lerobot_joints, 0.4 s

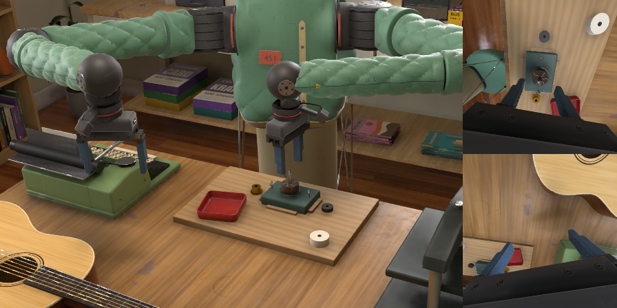R joints 103 49 -91 93 -81 99 -135, 833 -306 232, 0 0 -100, 0 -100 0, 110. L joints 97 37 -90 121 96 -90 144, 621 42 126, 0 0 -100, 86 -50 0, 60. Torso joints 488. Camera 2103 183 949, -87 -16 -47, -15 99 -7
{"right_j1.pos": 103.3, "right_j2.pos": 48.6, "right_j3.pos": -90.7, "right_j4.pos": 92.6, "right_j5.pos": -81.1, "right_j6.pos": 98.6, "right_j7.pos": -135.5, "right_grip.pos": 100, "left_j1.pos": 97.1, "left_j2.pos": 36.7, "left_j3.pos": -90.5, "left_j4.pos": 120.9, "left_j5.pos": 96.1, "left_j6.pos": -90.2, "left_j7.pos": 143.9, "left_grip.pos": 54, "t1.pos": 488.4}

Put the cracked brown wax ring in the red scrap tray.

{"right_j1.pos": 103.3, "right_j2.pos": 48.6, "right_j3.pos": -90.7, "right_j4.pos": 92.5, "right_j5.pos": -81.1, "right_j6.pos": 98.6, "right_j7.pos": -135.5, "right_grip.pos": 100, "left_j1.pos": 94.9, "left_j2.pos": 36.7, "left_j3.pos": -91.8, "left_j4.pos": 121.2, "left_j5.pos": 93.3, "left_j6.pos": -88.9, "left_j7.pos": 144.1, "left_grip.pos": 54, "t1.pos": 488.3}
